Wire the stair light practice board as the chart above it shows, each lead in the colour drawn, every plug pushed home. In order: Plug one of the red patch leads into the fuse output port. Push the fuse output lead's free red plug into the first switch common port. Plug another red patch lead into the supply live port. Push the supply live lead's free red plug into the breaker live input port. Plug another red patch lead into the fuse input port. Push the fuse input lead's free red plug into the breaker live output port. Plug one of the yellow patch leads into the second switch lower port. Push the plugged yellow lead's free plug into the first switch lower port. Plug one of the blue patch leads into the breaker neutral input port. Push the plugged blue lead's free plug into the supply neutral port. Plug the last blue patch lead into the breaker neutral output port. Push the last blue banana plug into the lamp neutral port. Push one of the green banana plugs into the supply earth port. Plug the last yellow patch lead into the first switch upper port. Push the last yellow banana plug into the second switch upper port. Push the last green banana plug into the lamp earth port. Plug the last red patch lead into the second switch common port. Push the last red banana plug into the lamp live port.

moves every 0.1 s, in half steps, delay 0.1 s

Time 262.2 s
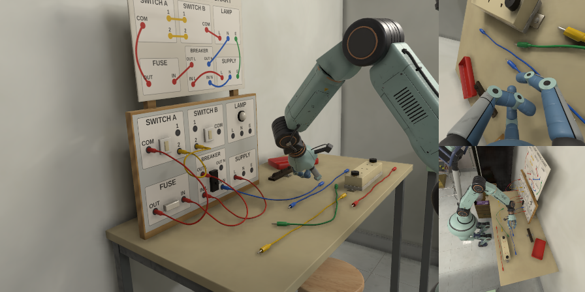C512 R575591534546570554452571449026t500528602i515508646m485508646e586487450

R500514500498500498500
R500504500
hold
hold
hold
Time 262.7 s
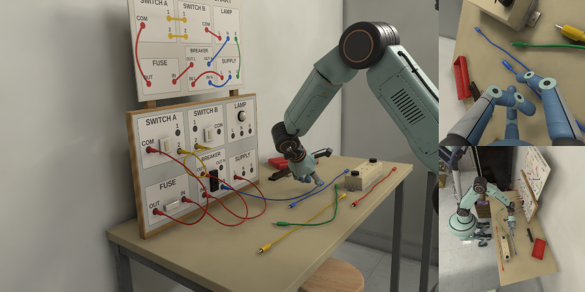C512 R575594533547571553453571448026t500528602i515508646m485508646e584489451

R513506513
R526514525
R529516529500498500500
R527516527
R518522518
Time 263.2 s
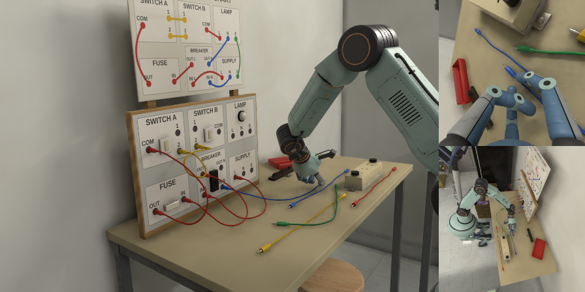C512 R580597538547571553453571447026t500528602i515508646m485508646e585490454

R507526509
R502524502
R500518500
R500516500i500504502m500504502
Ri501509503m500509503
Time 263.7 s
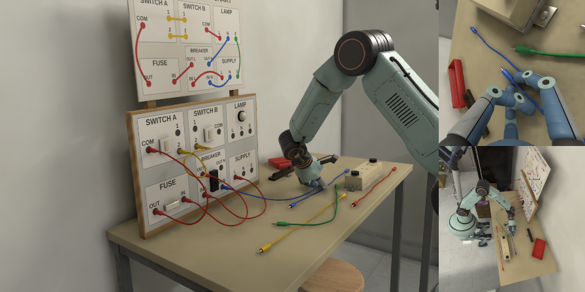C512 R582601540547570553453571447023t500528602i515503645m485504645e584493457

Ri500515504m499515504
Ri502516504m497516504
R504512502498500500500t500500499i488506500m511506500
Rt500500498i483497491m517497491
Ri484497491
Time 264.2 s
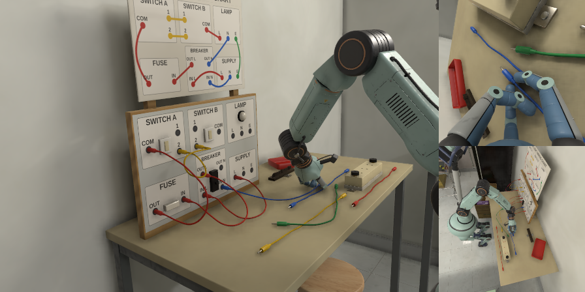C512 R582601540547571553453571447019t500528602i512504646m489504646e584493457

Ri492500495m508500495
Rt500500501i492503497m506503498
Ri491503497m507503498
Rt500500502
Ri491502496m508502497
Rt500500498
